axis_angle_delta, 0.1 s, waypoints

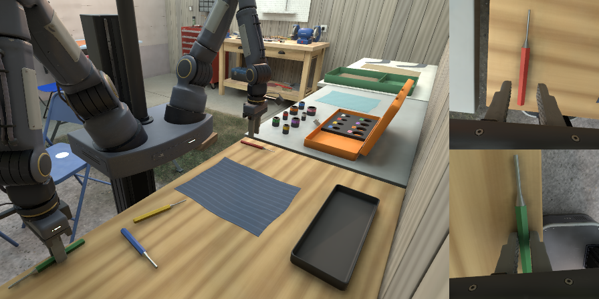R 275 -447 815, 0 0 -100, -100 -5 0, 14. L 302 272 863, 0 0 -100, 8 -100 0, 32. Base. Camera 801 -538 1293, -55 69 -47, 78 63 2

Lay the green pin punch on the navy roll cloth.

right position: 0.0 0.0 0.4; rotation: -0.77 0.62 0.13 0.6; gripper: 0.9
left position: 0.0 0.0 0.0
base: 0.1 0.0 0.0
